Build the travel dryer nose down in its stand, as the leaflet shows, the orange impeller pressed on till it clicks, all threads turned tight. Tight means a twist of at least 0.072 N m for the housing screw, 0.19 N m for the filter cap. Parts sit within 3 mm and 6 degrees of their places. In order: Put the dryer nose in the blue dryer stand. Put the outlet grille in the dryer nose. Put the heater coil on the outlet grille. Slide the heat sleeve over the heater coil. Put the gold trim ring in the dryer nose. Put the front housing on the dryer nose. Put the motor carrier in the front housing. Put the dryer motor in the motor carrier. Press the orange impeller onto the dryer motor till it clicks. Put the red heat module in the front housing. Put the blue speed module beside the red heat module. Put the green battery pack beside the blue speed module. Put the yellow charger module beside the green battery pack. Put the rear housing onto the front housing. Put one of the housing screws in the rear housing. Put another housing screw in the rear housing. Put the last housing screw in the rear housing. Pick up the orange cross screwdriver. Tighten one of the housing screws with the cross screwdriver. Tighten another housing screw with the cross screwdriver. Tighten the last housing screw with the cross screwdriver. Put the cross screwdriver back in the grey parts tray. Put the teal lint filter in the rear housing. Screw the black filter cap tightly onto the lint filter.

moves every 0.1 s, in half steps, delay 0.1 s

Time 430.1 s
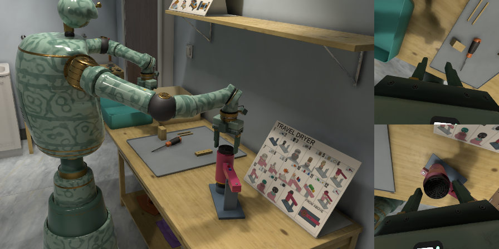C522 R545650549500600500586500450075e485593509 L452650689500600500571500429044e389580721

R500500500500384500500
R500498500501386498500
R500498500501386498500
R498500499498386499500
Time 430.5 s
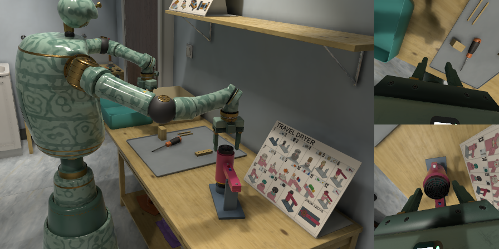C522 R545650549500600500596500530075e485595509 L452650689500600500571500429044e389580721

R498500499498384499500
R500500500500386500500
R500498500500386500500
R499498502500384500500
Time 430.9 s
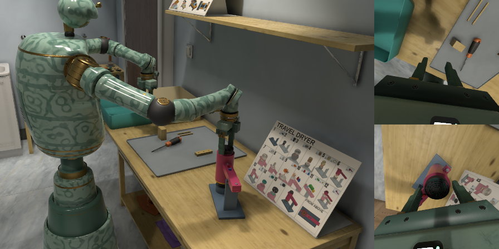C522 R545650549500600500543500590075e484597510 L452650689500600500571500429044e389580721

R498500499500392500478
R500500500501432498500
R500500500501474498500
R500498500500496500500
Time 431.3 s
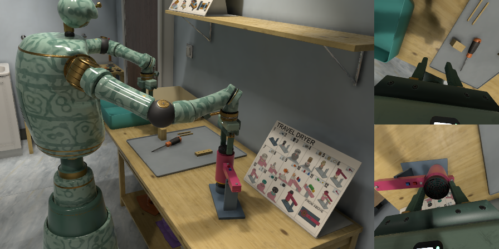C522 R545650549500600500472500596059e484599511 L452650689500600500571500429044e389580721

hold
R498498499500500500492
hold
hold
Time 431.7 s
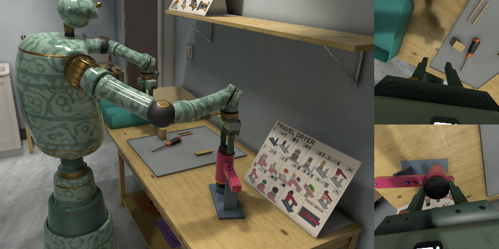C522 R545650549500600500472500596058e484599511 L452650689500600500571500429044e389580721

hold
R500498500500546500500e502488497
R500500500500592500500
R500500500500614500500
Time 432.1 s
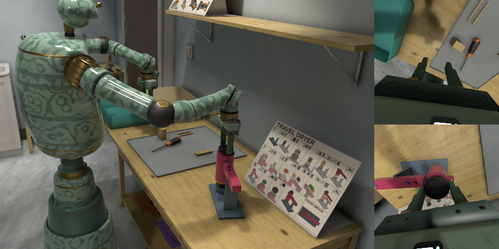C522 R545650549500600500493500600058e484597510 L452650689500600500571500429044e389580721

R498498499500614500500
R498498499500616500500
R498500499500616500500
R498500499500616500500
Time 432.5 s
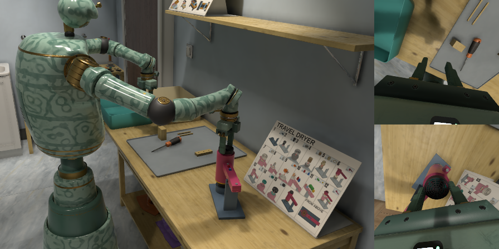C522 R545650549500600500561500580058e484596510 L452650689500600500571500429044e389580721

R498498499500614500500
R500498500500614500500
R500500500500614500500
R500498500500614500500
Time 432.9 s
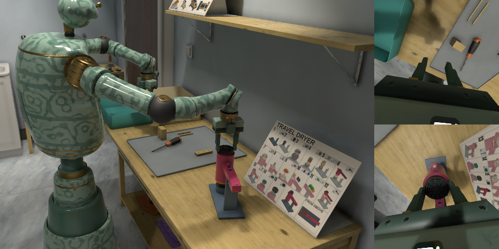C522 R545650549500600500600500509058e485594509 L452650689500600500571500429044e389580721

R498498499500616500500
R499500502500616500500
R499500502500614500500
R499498502500614500500
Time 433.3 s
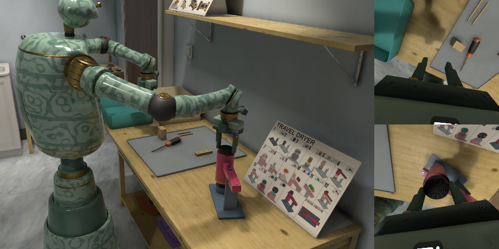C522 R545650549500600500566500425058e485592509 L452650689500600500571500429044e389580721

R498498499500614500500
R500498500500616500500
R500498500500616500500
R499498502500614500500
